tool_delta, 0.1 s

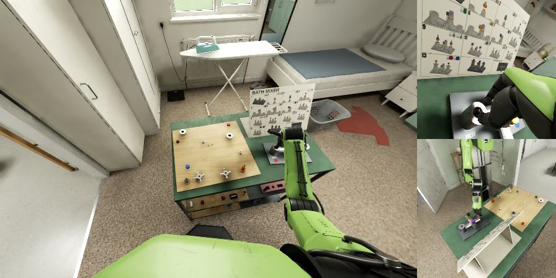R 389 631 443, 0 100 0, 60 0 80, 9, tips 15 30 124, 15 65 125, 6 43 73, -10 40 66. Base. Camera 734, 0 80 60, 100 0 0

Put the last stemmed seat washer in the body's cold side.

R500500489500500501499t500499500i500499500m499500500r500500500 B500500500
